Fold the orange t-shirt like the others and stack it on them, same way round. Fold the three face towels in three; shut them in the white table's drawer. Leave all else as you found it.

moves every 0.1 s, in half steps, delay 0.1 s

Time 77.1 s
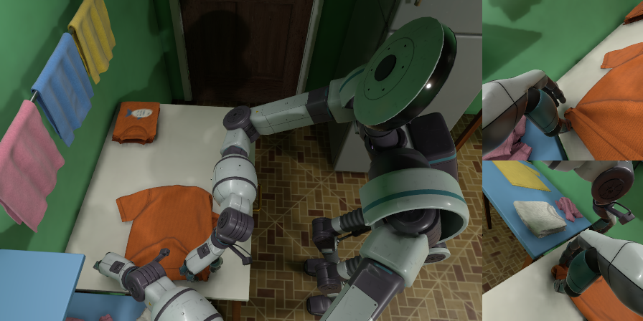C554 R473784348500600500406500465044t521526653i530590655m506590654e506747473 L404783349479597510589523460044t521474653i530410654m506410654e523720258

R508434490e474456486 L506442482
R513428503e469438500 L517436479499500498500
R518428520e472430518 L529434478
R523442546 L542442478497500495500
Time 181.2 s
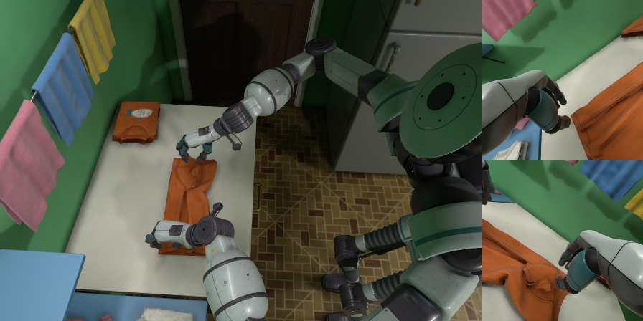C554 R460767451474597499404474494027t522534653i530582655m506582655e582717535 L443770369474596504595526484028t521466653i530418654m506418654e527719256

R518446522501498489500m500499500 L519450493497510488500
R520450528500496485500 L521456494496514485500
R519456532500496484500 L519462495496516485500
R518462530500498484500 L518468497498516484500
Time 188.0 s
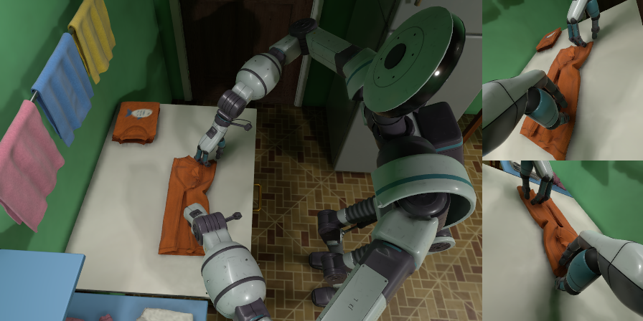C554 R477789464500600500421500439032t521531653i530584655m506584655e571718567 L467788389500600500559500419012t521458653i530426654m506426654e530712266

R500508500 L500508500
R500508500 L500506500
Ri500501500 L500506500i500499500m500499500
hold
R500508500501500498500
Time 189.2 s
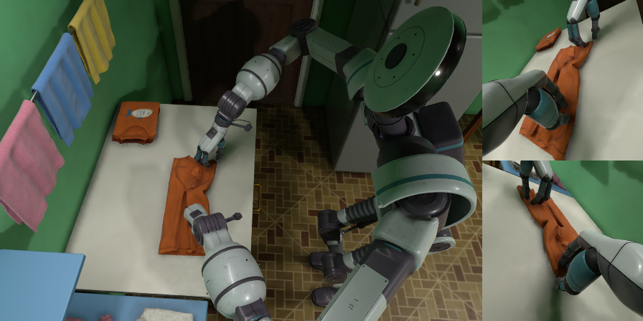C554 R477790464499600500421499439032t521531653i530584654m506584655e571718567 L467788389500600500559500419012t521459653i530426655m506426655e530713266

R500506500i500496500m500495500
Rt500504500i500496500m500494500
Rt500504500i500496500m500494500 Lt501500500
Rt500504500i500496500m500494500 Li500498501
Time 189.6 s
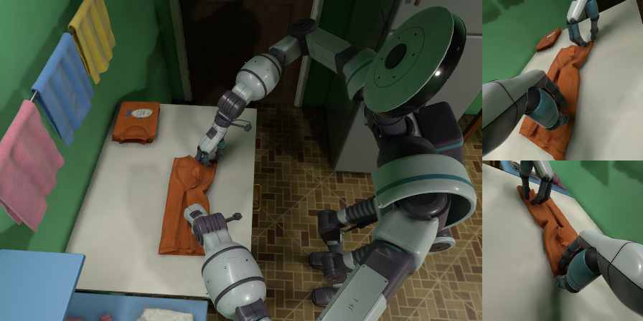C554 R477790464500600500421500439021t522537653i530580654m506577655e571718567 L467788389500600500559500419013t521459653i530426654m506426655e530713266

Rt500504500i500496500m500494500
Rt500504500i500496500m500494500
R501508502t500504500i500496500m500494500 Lt501500500
Rt499504500i500495500m500494499
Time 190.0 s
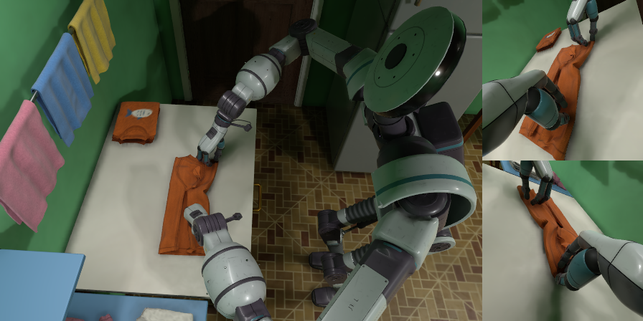C554 R477790464500600500421500439010t522542653i530575654m506570655e570718567 L467788389500600500559500419012t521458653i530426655m506426655e530713266

Rt499504500i500495500m500494499
Rt500504500i500495500m500494500
Rt500505500i500495500
Rt500505500i500495500m500497500
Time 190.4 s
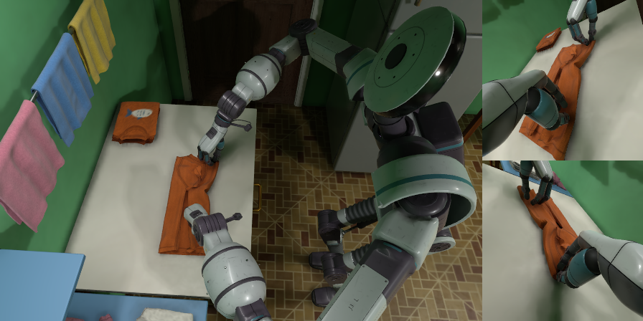C554 R477790464500600500421500439000t521547653i530569655m506562655e571718567 L467788389500600500559500419012t522458653i530426655m506426655e530713266

Rt500505500i500495500
Rt500505500i500494500 Li500497500
Rt500506500i500494499 Lt501501501
R501508502t501511496i500493497m500496498 L500508500
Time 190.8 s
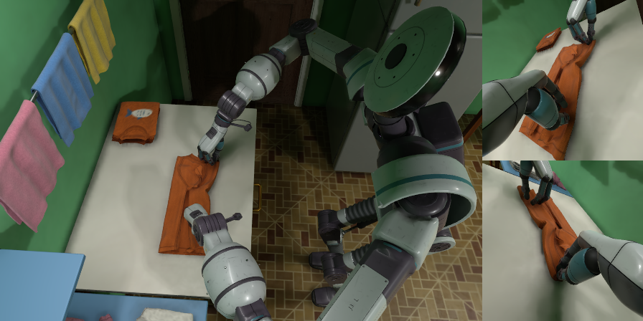C554 R477790464500600500421500439000t521550654i530564655m506561655e570718567 L467788389500600500559500419013t522458653i530425654m506426655e530713266

Rt502521491i499486494m501493496
Rt504529487i498481492m501490495 Li500498501
R500506500t504528488 L500506500
Li500499501m500499500
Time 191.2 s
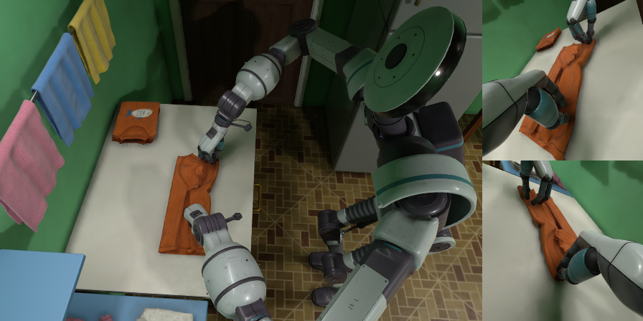C554 R477790464500600500421500439000t519553653i526564655m505559654e570718567 L467788389500600500559500419012t522458653i530425654m506426655e530713266

R498508501
hold
Ri503481492m502493496 Lt500502500
hold
hold
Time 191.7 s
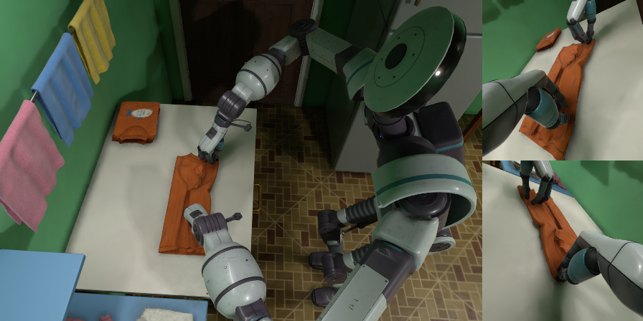C554 R477790464500600500421500439000t518552653i525564655m506559654e570718567 L467788389500600500559500419013t522458653i530426655m506425654e530713266

hold
hold
L500508500t500501500
hold
hold
L500506500
Lm499500500
hold
hold
Lm500500501
L498508501
Lm501500501
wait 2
R501504502 Lm500499500
R501500502 Lt500500501
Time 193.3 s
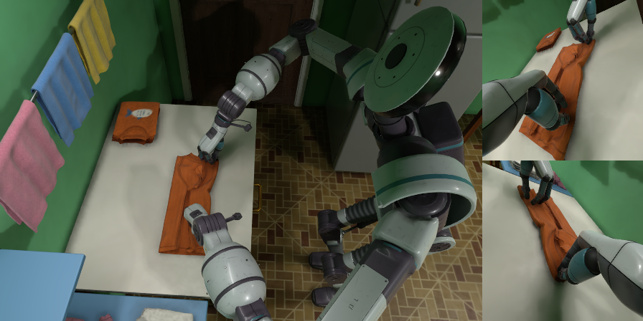C554 R477790464500600500421500439000t519552653i526564655m506559654e570718567 L467788389499600500559500419012t521459653i530426655m506426655e530713266

R501496502 Lm500498500
R499490502 Li500497501
R500488508
R499490513
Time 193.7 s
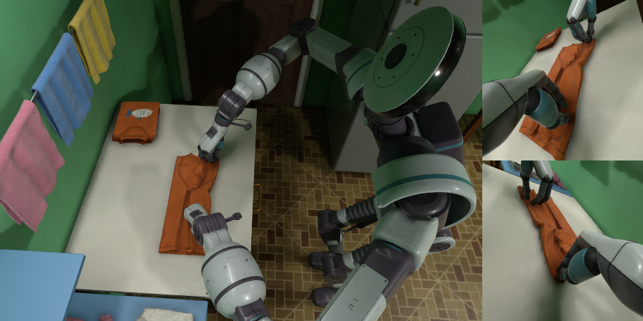C554 R477789464500600500421500439000t519552653i526564655m506559654e571717567 L467788389500600500559500419012t521459654i530426655m506426654e530713266

R498496517500502500500m501492495
R498498517 L500508500t500500499
R498500517500502500500
R498500517500502500500
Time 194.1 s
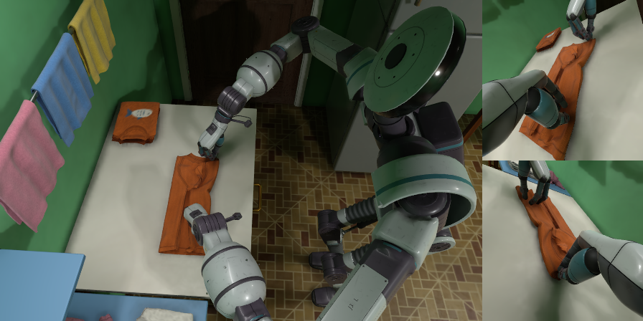C554 R477787468500600500420500440000t519552653i526564655m506560654e573715568 L467788389500600500559500419012t521458653i530426655m506425654e530713266

R498502517t502500500i504500500m499505500
R498500517500502500500
R497500513t502499500i503500500
R498500509500502500500t502504498i501496498m500501500
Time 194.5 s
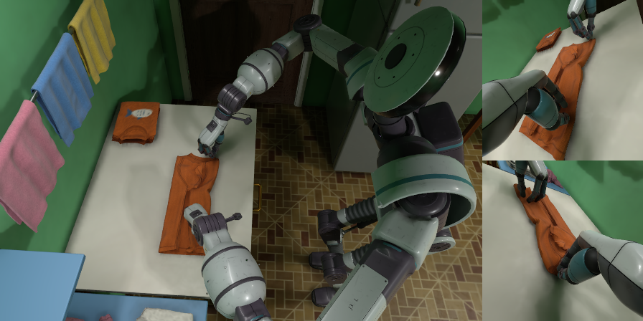C554 R477787471500600500419500441000t520552653i529566655m506563654e575715569 L467788389500600500559500419013t521458653i530426655m506425654e530713266

R499502504t502503499i500497499m500499500
Ri500498499
Rt501503499 Lt500500501
Rt501503499
hold
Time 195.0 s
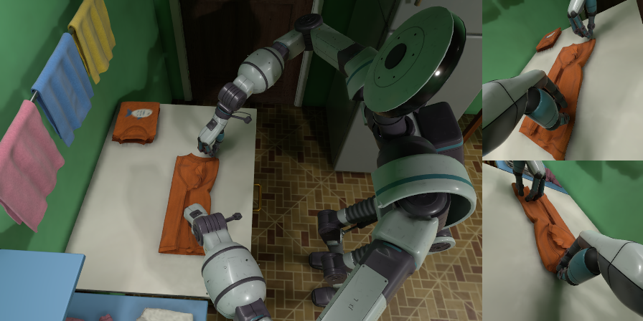C554 R477787472500600500419500441000t520551653i530565655m506564654e575714570 L467788389500600500559500419012t521458653i530426655m506425654e530713266

Li501497500m499500501
Lt500501500
R498502501
Li500497501
Lm500499500
Lt500501500
Li500498501m501499500
hold
Lt500501500
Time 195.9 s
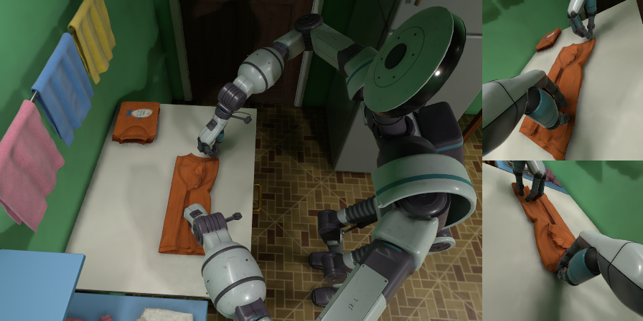C554 R477787472500600500419500441000t520551653i530565655m506564654e575714570 L467788389500600500559500419013t521459653i530425655m506426654e530713266

hold
Li499498501
hold
hold
Li500498500
Lm500499500
hold
hold
Ri500498499 Lt501500500
Lm499499501
Li501498501
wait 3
R499498498t501502499i500498500
R499494498t501496500i500504501m500505501 Lm500499500
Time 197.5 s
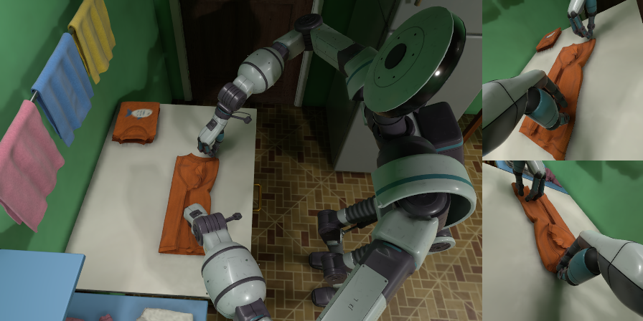C554 R477787472500600500419500441000t520551653i530565655m506564654e575714570 L467788389500600500559500419013t522459653i530425655m505425655e530713266

R499488496t501484501i500511501m500511501 Lm501499500
R501486496t501478500i501521500m500523501
R502484491t500481500i500517500m500518500 Li500499500
R501486489i500512499m500512499 Lt499500500
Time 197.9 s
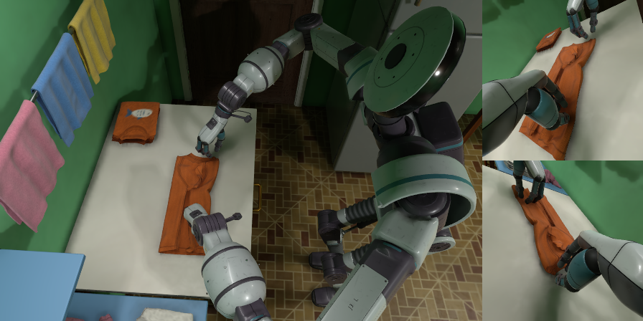C554 R477785471500600500419500441025t521534653i531580655m505580655e575714570 L467788389500600500559500419013t522459653i530425655m506425654e530713266

R500492485
R500500484499498498500t500499500 Li499499501
R499506482i499500500
R500508484500496500500t500501500 Lm499500501
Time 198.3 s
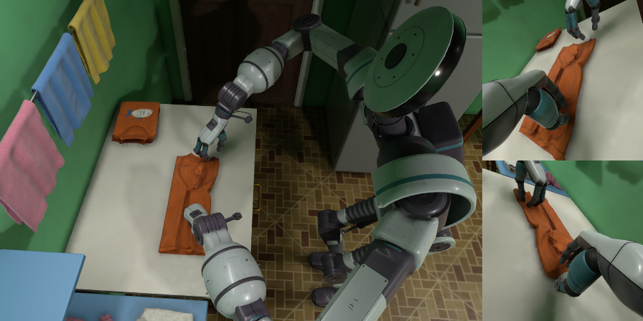C554 R477783468500600500419500441040t521528653i530588655m505587654e573715569 L467788389500600500559500419013t521458653i529426655m506425654e530713266

R501508487
R500506492 Lt501500500i500498500
hold
hold
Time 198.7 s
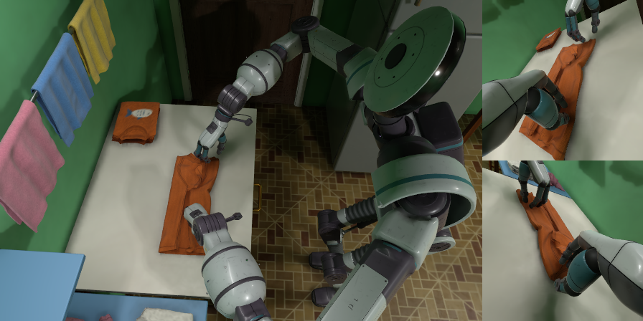C554 R478785466500600500420500440038t521529653i530587655m505587654e572716568 L467788389499600500559500419012t521458653i530426655m505426655e530713266

hold
hold
Lt501500501i501498501
Lm501499500
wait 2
R498506501 Lm500499500
R498510501 Lt500501500
R498518501
R498520501 Li500499500
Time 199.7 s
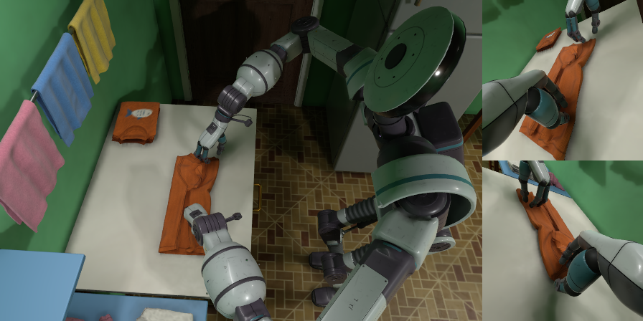C554 R477785466500600500420500440038t521529653i530587655m505587654e572716568 L467788389500600500559500419012t522458654i530425655m506425654e530713266

R500518500 Lt500501499
R500512500
R500508500 Lm499499500
hold
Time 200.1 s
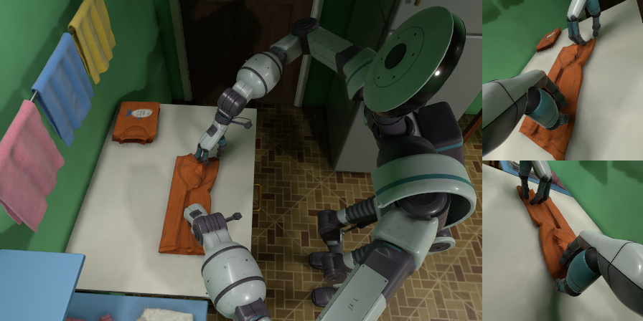C554 R477789466500600500420500440038t521529653i530587655m505587654e572718567 L467788389500600500559500419013t522459653i530426654m506425654e530713266

Lt500499500i500501500m499500500
Lt500495499i500503499m500502500
Lt501492498i500506498m501503499
R498504501
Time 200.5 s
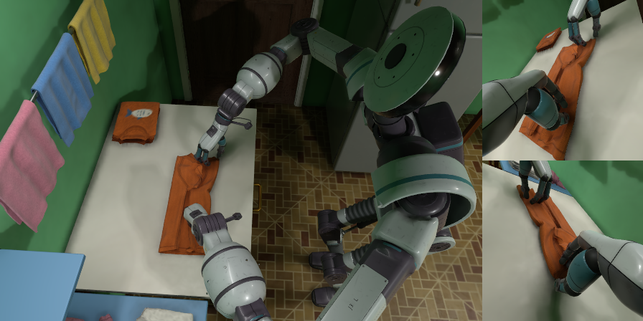C554 R477789466500600500420500440038t521529653i530587655m505587654e572718567 L467788390500600500559500419009t521456652i530428654m505426654e530713266

R498506501 Lt500496499i500502499
R500508500i501500500 Lt500499500
R500508500 Lt500501501i500499501m500499501
R500506500499500498500
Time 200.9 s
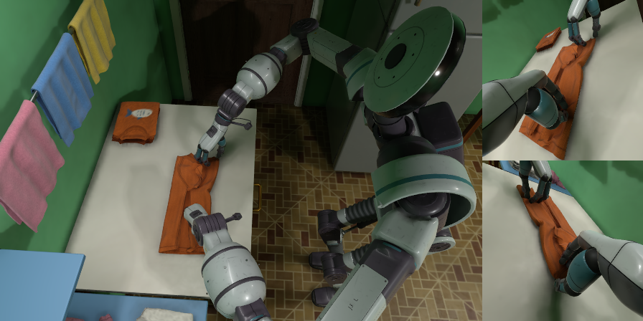C554 R477790466500600500420500440038t521529653i530587655m505587654e572718567 L467788389500600500559500419003t522452651i530430653m506428653e530713266

Ri500501500 Lt500502501
Lm500500501
Lt500503501i500499501
Li500498501
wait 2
Ri500502500 Lt500502501
R499506502
R499508504 Lt500502501
R500506508i500501501
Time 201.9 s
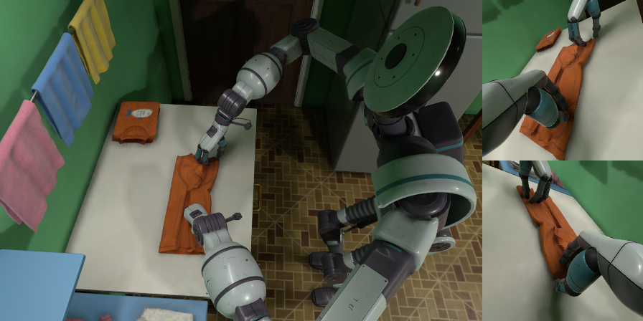C554 R477790466500600499420500440039t521529653i530587654m505587654e572718567 L467788389500600500559500419004t522454653i530430654m506428654e530713266

R499506513
R499508513
R499508513
R500508515
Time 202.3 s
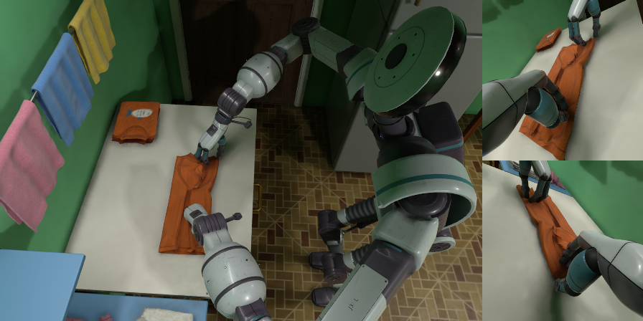C554 R477790468500600499420499439039t521529653i530589655m505587654e574717568 L467788389500600500559500419005t522454653i530430654m506428654e530713266

R498508517
R500508515i500499500
R500508515i500498500
R500508515
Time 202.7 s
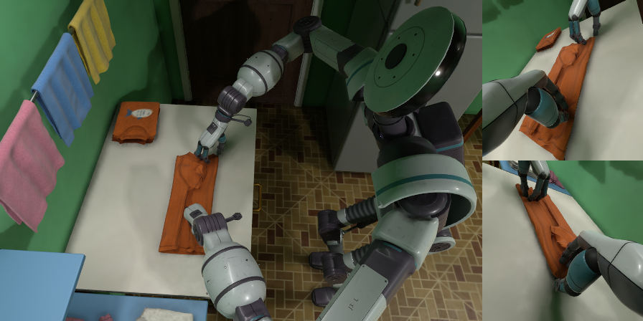C554 R477790470500600499420499439039t521529653i530589655m505587654e575716569 L467788389500600500559500419005t522454653i530430654m506428654e530713266

R500508515
R499508511i499497500
R498508509
R500508506i499496499 Lm500501500
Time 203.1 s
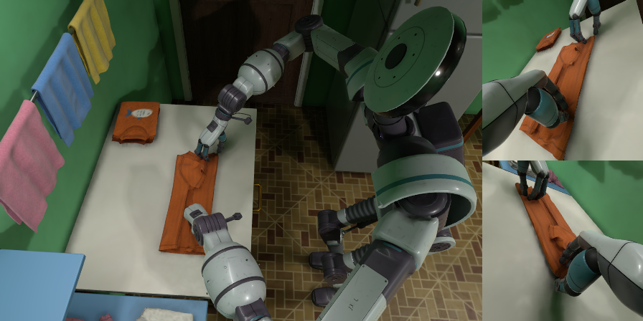C554 R477790472500600499420499439039t521529653i530589655m505587654e576715569 L467788389500600500559500419005t522454653i530430654m506428654e530713266

hold
Ri499496499
hold
Ri500496500
hold
L499504498
Ri500496499 L498490501t500505501i500496501m500496501
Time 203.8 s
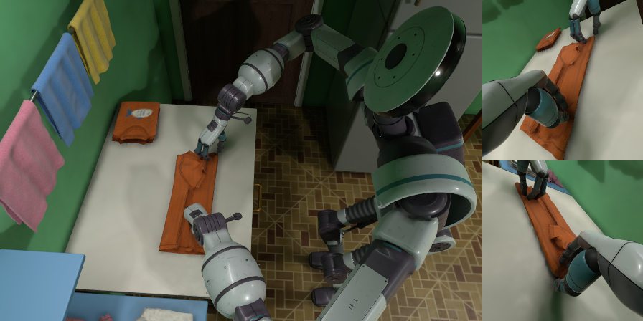C554 R477790473500600499420499439039t521529653i530588655m505587654e576715570 L467788389500600500559500419005t521454653i530429654m506428654e530713266

L495470503t500512501i500489501m499490501
Ri499496499 L492446510t500515500i500486500m500486500
R501506502 L489432520500502500500i500488500
L482432540e465472526
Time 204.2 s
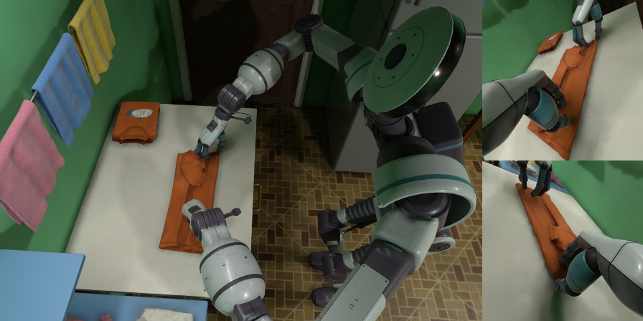C554 R477790473500600499420500440037t521529653i529585654m505587654e576715570 L466780391500600500559500419029t521467654i530417655m506417655e529711267

Ri500500501 L473444561499504498500m500498500e449474543
L469458577499506498500
Ri501501500 L468470583500508500500
Ri501502500 L469478587500510500500
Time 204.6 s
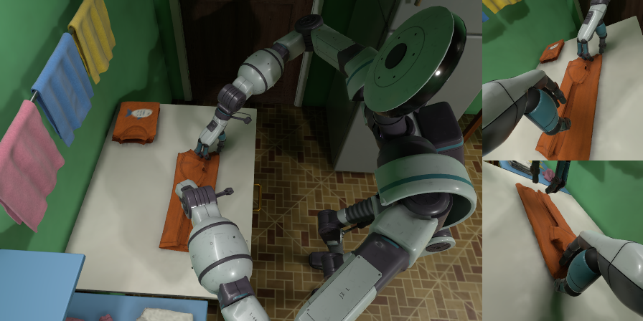C554 R477790473500600499420500440037t521528653i530584654m505587654e576715570 L460769406500600500555500416037t521470653i530413655m506413655e517706278

L469482587500512500500
Ri500503501 L470484589500512500500e446494577
L472488590501510502500e450494577
Ri500503501 L477492591501510502500e455498580
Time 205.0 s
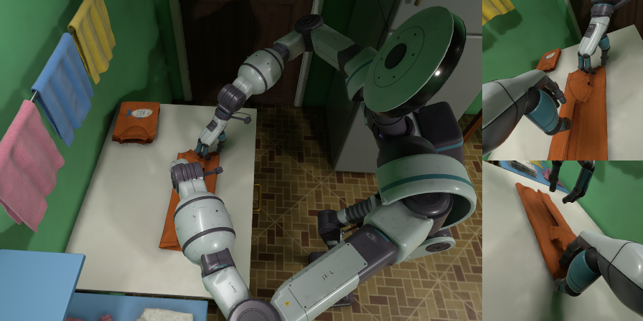C554 R477790473500600499420500440037t521528653i530585654m505587654e576715570 L454765425501600499548499412037t521470653i530413655m506413655e505706295

Ri500504501 L479496593501512502500e460502581
L479500593502510499500e462504583
Ri500504501 L484508593502510499500e466508583
L487514590501510502500
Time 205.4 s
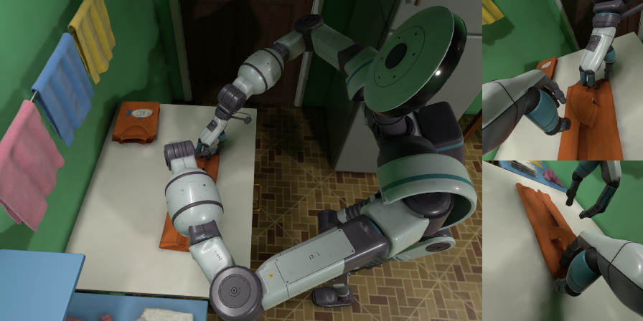C554 R477790473500600499420500440038t521528653i530586654m505587654e576715570 L450765444501600500541499409037t521470653i530413655m506413655e497706313

Ri500505501 L489520590501510502500
L491530589501510502500
L492538585501510502500e485520583
L494548572501508502500e492522570
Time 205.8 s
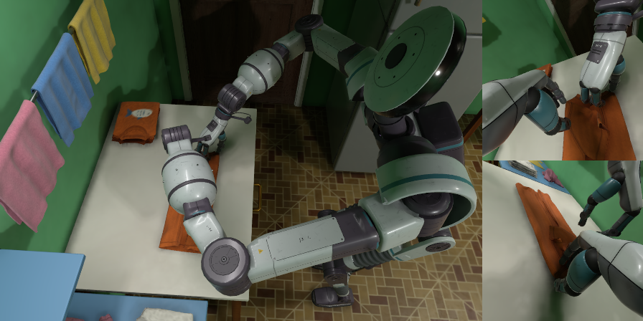C554 R477790473500600499420500440038t521528653i530587655m505587654e576715570 L448769460501600499534499406037t521470653i530413655m506413655e494709327

L497554557502506501500e498528554
Ri500505500 L499552535502504501500
L499544519501504502500
L500526506
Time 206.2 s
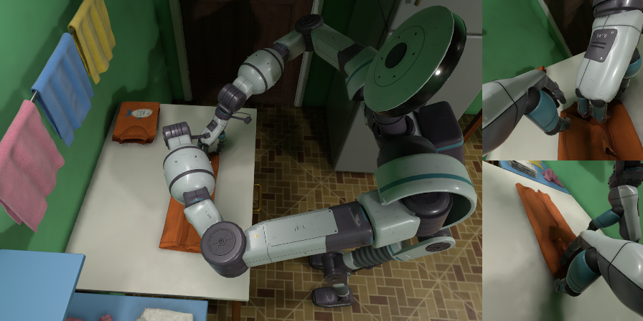C554 R477790473500600499420500440039t521528653i530588654m505587654e576715570 L448781471500600499530499405037t521470653i530413655m506413655e493716340

hold
Ri501503501
hold
L498502501
Ri500502501 L499504502
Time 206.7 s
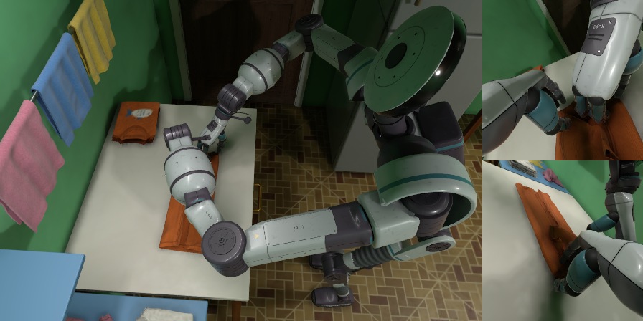C554 R477790473500600499420500440039t521529653i530589654m505587654e576715570 L448782472500600500529500404037t521470653i530413655m506413655e493716340

L499508504
L500512506
Ri500502501 L500516506
L500518508
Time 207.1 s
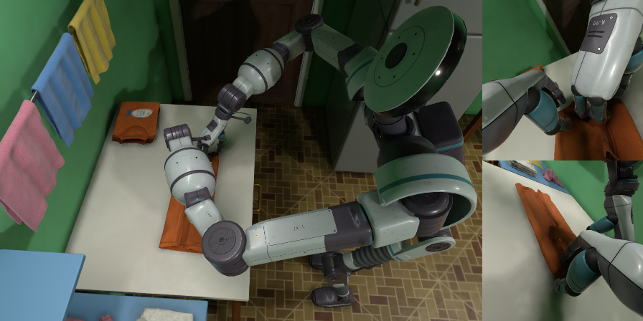C554 R477790473500600499420500440039t521529653i530588655m505587654e576715570 L448783472500600500530500404037t521470653i530413655m506413655e493718342

L501518510
L500514508
L499510504
hold
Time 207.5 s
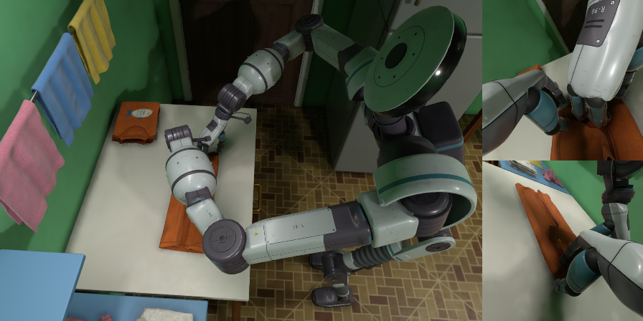C554 R477790473500600499420500440039t521529653i530588655m505587654e576715570 L448786474500600500529500404037t521470653i530413655m506413655e493719343

hold
Ri500502500
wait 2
L500504500
L500508500
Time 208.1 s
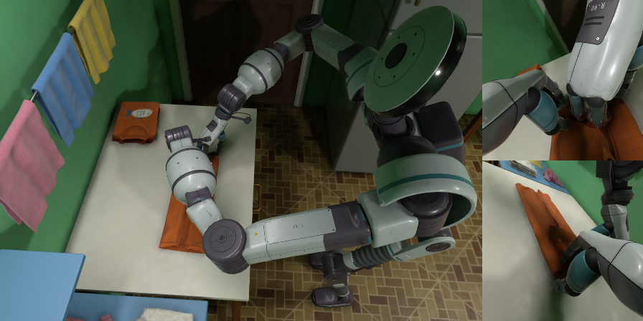C554 R477790473500600499420500440039t521529653i530588655m505587654e576715570 L448787474500600500530500404037t521470653i530413655m506413655e493719343

L500510500
Ri500501500 L499508502
L499508502
R500508500 L500508500
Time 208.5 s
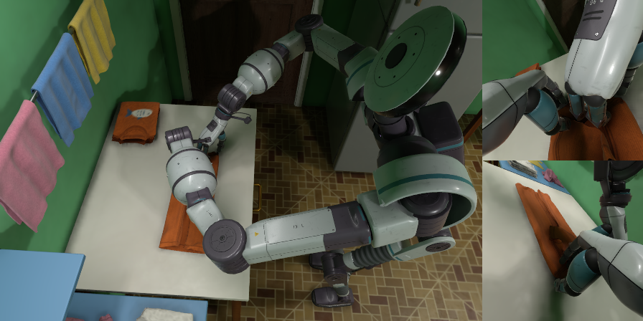C554 R477790473500600499420500440039t521529653i530588654m505587654e576715570 L448788474500600499530500404038t521471653i530413655m506413655e493720344

hold
Ri501501501
L498508501
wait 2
Rt500501500i500498500m500499500 Lt500498500i500503500m500502500
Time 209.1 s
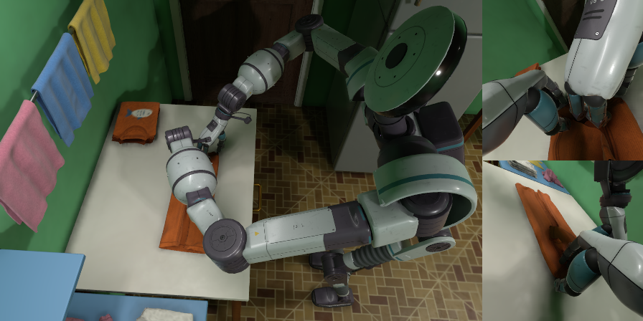C554 R477790473500600499420500440039t521529653i530588655m505587654e576715570 L448788474500600499530499404037t521471653i530413655m506413655e493720344

Rt500504500i500494500m500495500 Lt500495500i500506500m500505500
Lm500505500
Rt500504500i500494499m500495500 L500508500502500499500t500495500i500506500m500505500
Rt500503500i500494499m500495500 Lt500495500i500506500m500505500
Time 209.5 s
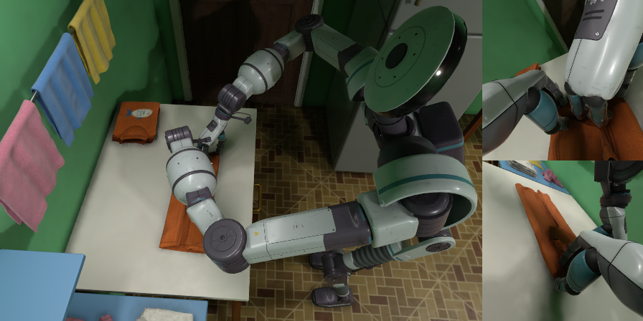C554 R477790473500600499420499440031t521532653i530583655m505583654e576715570 L448788474500600499530499404030t521469653i530419655m506418655e493720344

Rt500503500m500495500 Lt500495500i500506500m500505500
Rt500503500i500496500m500495500 Lt500495500i500506500m500505500
Rt500503500i500496500m500495500 Lt500494500i500506500m500506500
Rt500504500m500495500 Lt500494500i500506500m500506500
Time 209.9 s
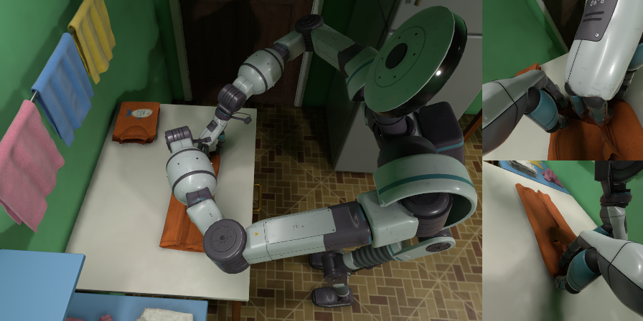C554 R477790473500600499420500440023t521535653i530580654m506577654e576715569 L448788474500600499530499404020t521465654i530426655m506424655e493720344

Rt500504500i500495500m500495500 L498508501t500496500i500507500m500506500
Rt500504500m500495500 Lt500499499i500507499m500506499
Rt500504500i500501500m500495500 Li500507499m500506499
Rt500504500i500501500m500495500 Li500506499m500505499
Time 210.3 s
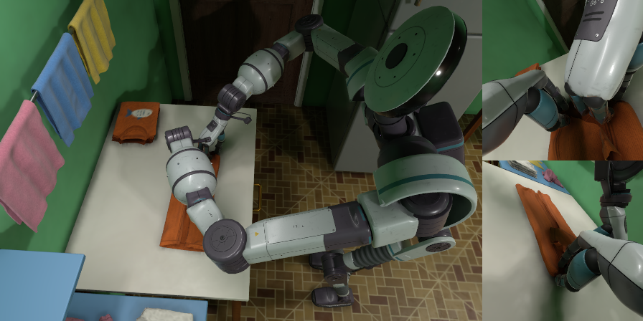C554 R477790473500600499420500440014t521540653i530577655m506571654e576715569 L448788474500600499530499404011t521464654i530434655m506432654e493720344

Rt500504500m500495500 Li500505500m500505500
Rt500504500m500495500 Lm500504500
Rt500504500m500495500 Lm500504500
Rt500504500m500495500 Lt501488498i499506498m500502499
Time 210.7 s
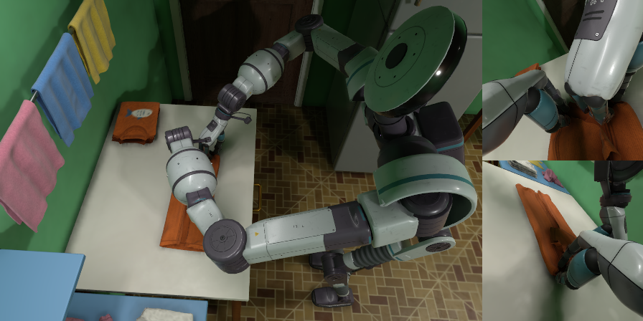C554 R477790473500600499420500440005t522545653i530578655m505564655e576715570 L448788474500600500530499404005t521464653i530441654m506438654e493720344

Rt500504500 L498508501t502478494i499511495m500504497
Rt500504500 Lt503471491i499516493m500507496
Rt500504500 L498508501t503474491
Rt500505500 Lm501506498
